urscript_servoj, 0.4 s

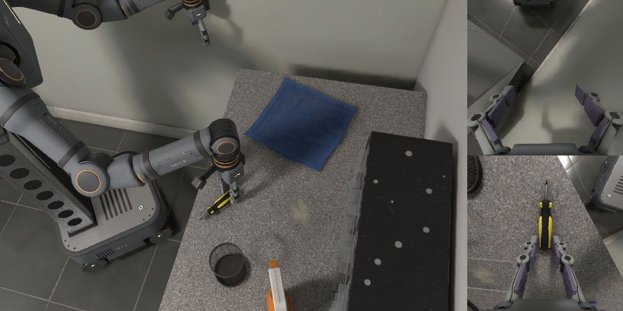R joints 25 46 75 34 -108 -29, 471 -539 898, -11 -12 -99, -28 96 -9, 26. L joints 48 -16 51 -11 -100 10, 623 75 873, 0 0 -100, 0 100 0, 106. Torso joints 724. Camera 384 -1047 1949, 12 50 -86, 91 -40 -11
servoj([0.4283, 0.7988, 1.3101, 0.5882, -1.8885, -0.5057]) # right
rq_move(193) # right
servoj([0.8386, -0.2708, 0.8876, -0.1833, -1.7408, 0.1716]) # left
rq_move(0) # left
set_torso([0.724])

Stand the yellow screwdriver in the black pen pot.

servoj([0.4230, 0.8459, 1.3830, 0.6083, -1.9155, -0.4121]) # right
rq_move(253) # right
servoj([0.8369, -0.2708, 0.8911, -0.1836, -1.7423, 0.1710]) # left
